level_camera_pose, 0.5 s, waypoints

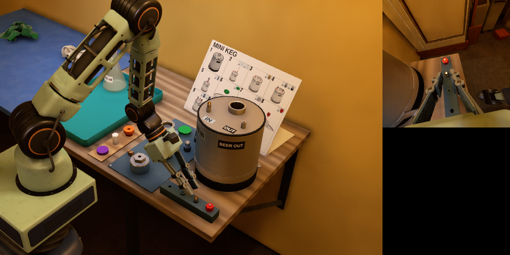R 40 949 976, 56 75 -35, -53 0 -85, 22. Base. Camera 1813, 3 60 80, 100 -5 0
R510737494556575465447500415022 B500500500

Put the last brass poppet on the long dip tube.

R514742491556575465447501415022
